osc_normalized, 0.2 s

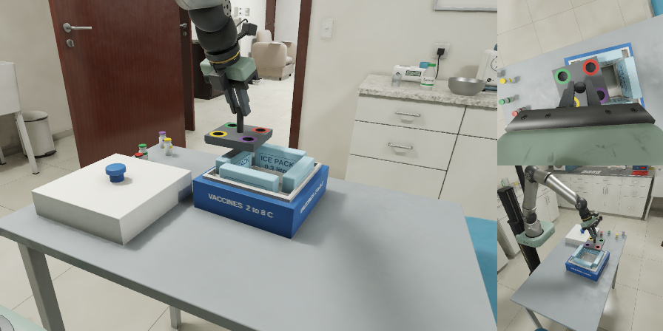R 641 -64 1005, 43 -9 -90, -21 -98 -1, 21. Camera -23 -378 1190, 84 37 -40, 41 -91 3

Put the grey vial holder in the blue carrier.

[-0.065, -0.264, -0.007, 0.002, -0.002, -0.079, 1.00]
